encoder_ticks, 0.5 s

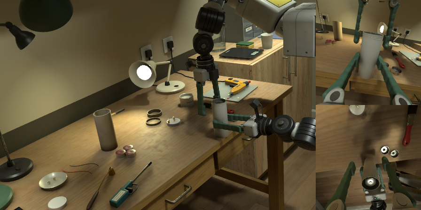R joints 36 120 -1 125 -69 23 39, 410 -535 112, 0 1 -100, -100 -1 0, 88. L joints 89 -22 -90 69 -2 -5 -129, 410 -485 63, 4 -100 -8, -100 -4 -1, 52. Torso joints 258. Camera 1435 270 691, -63 -67 -39, -68 72 -14
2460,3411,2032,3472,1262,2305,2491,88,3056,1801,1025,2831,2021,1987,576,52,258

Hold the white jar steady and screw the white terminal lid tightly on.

2473,3422,1878,3306,1314,2312,2017,88,3055,1801,1024,2831,2022,1987,576,43,258
